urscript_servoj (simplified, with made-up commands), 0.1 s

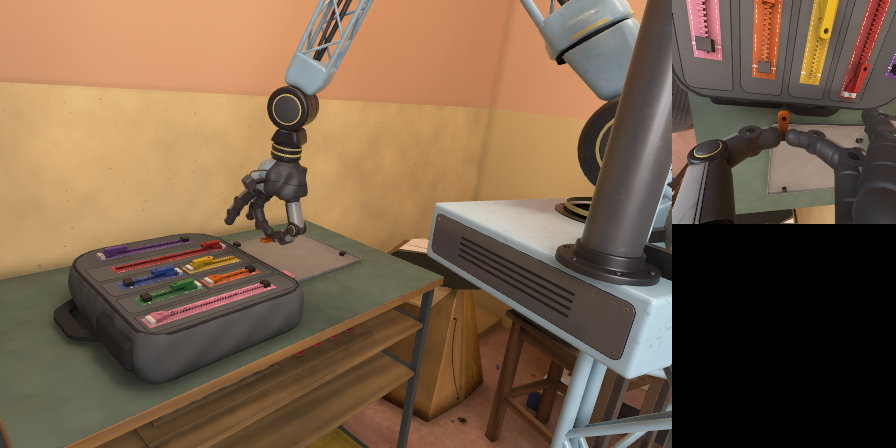R joints -30 35 6 120 -18 18 27, 553 336 854, 14 6 -99, 90 42 15, 4, tips 0 -16 159, 30 107 170, 0 12 161, -30 107 170. Torso joints 501. Base. Camera -307 629 1184, 85 -44 -30, -43 -90 9
servoj([-0.5255, 0.6094, 0.1064, 2.0945, -0.3225, 0.3059, 0.4737])
rq_move(249)
set_thumb([0.000, -0.016, 0.159])
set_index([0.030, 0.107, 0.170])
set_middle([0.000, 0.012, 0.161])
set_ring([-0.030, 0.107, 0.170])
set_torso([0.501])
set_base([0.000, 0.000, 0.0000])

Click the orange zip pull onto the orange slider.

servoj([-0.3692, 0.6307, 0.3008, 2.0897, -0.4427, 0.3309, 0.1243])
rq_move(255)
set_thumb([0.000, -0.001, 0.149])
set_index([0.030, 0.105, 0.171])
set_middle([0.000, -0.011, 0.146])
set_ring([-0.030, 0.106, 0.171])
